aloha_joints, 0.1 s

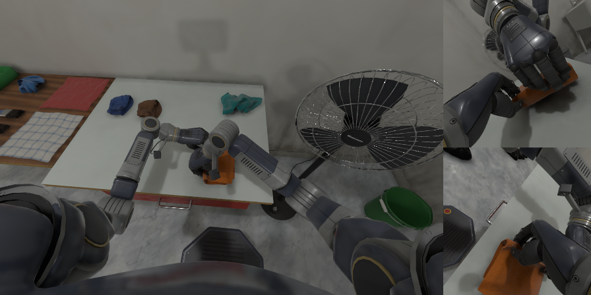R joints 0 37 -56 90 44 -88 -28, 360 90 845, 0 -21 -98, -2 98 -21, 4, tips 16 40 123, 21 58 125, 4 59 125, -13 55 122, -27 56 109. L joints 45 30 -51 71 91 -86 -88, 463 95 844, 3 -53 -85, -4 85 -53, 5, tips 17 -40 123, 21 -61 126, 4 -59 125, -13 -54 121, -28 -56 110. Torso joints 583. Base. Head 5 57. Camera 103 7 1431, 54 5 -84, 9 -100 0
[0.789, 0.523, -0.890, 1.243, 1.597, -1.498, -1.527, 0.05, 0.017, -0.040, 0.123, 0.021, -0.061, 0.126, 0.004, -0.059, 0.125, -0.013, -0.054, 0.121, -0.028, -0.056, 0.110, -0.002, 0.645, -0.977, 1.564, 0.766, -1.528, -0.481, 0.04, 0.016, 0.040, 0.123, 0.021, 0.058, 0.125, 0.004, 0.059, 0.125, -0.013, 0.055, 0.122, -0.027, 0.056, 0.109, 0.583, 0.000, 0.000, 0.000, 0.086, 0.994]

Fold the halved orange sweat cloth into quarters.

[0.796, 0.537, -0.909, 1.258, 1.543, -1.496, -1.498, 0.00, 0.017, -0.057, 0.115, 0.021, -0.047, 0.121, 0.004, -0.054, 0.123, -0.013, -0.054, 0.121, -0.028, -0.056, 0.110, -0.011, 0.622, -0.971, 1.551, 0.752, -1.485, -0.497, 0.00, 0.018, 0.056, 0.116, 0.020, 0.048, 0.121, 0.004, 0.053, 0.122, -0.013, 0.054, 0.121, -0.027, 0.055, 0.109, 0.583, 0.000, 0.000, 0.000, 0.086, 0.994]
